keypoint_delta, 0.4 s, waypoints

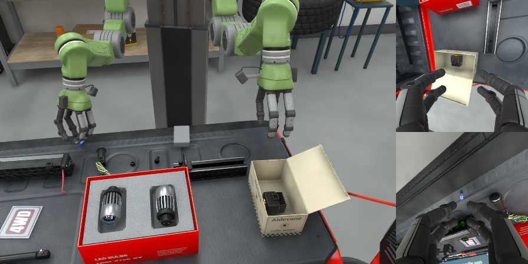R -359 633 707, -12 95 -30, 92 -1 -40, 17, tips 19 -17 147, 18 17 147, -18 17 146, -18 -17 147. L 183 483 582, 5 94 -34, -9 34 93, 63, tips 18 40 147, 18 -40 147, -18 -39 147, -18 39 147. Camera 686, 1 65 76, 100 -1 0

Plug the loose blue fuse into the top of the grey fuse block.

R500516500496501502505501498i500500500m500500500r500500499 L501500500500499496499502504t500500500i500500500m500500500r500500500
